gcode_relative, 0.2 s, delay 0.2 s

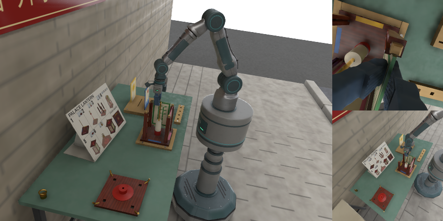R 477 -25 201, -1 -1 -100, -41 -91 1, 3. Base. Camera 839 1304 985, -26 -82 -51, -96 24 11

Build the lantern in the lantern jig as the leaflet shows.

G91 G1 X-0.4 Y0.3 Z-3.3 A0.0 B0.0 C0.0 S0.0
